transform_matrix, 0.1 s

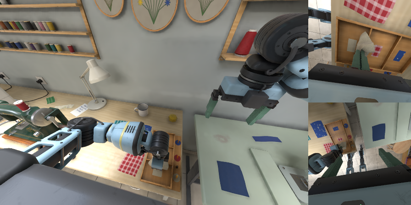R 402 -158 412, 0 0 -100, 0 -100 0, 110. L 346 43 64, 0 1 -100, 100 1 0, 2. Base. Camera 143 19 652, 74 17 -65, 22 -97 0
right matrix: 1.000 -0.001 0.000 0.402 -0.001 -1.000 0.002 -0.158 0.000 -0.002 -1.000 0.412; gripper: 0.110
left matrix: -0.014 1.000 0.002 0.346 1.000 0.014 0.006 0.043 0.006 0.002 -1.000 0.064; gripper: 0.002
base: 0.000 0.000 0.000

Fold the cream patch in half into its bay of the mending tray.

left matrix: -0.013 1.000 0.001 0.327 1.000 0.013 0.005 0.043 0.005 0.001 -1.000 0.047; gripper: 0.003
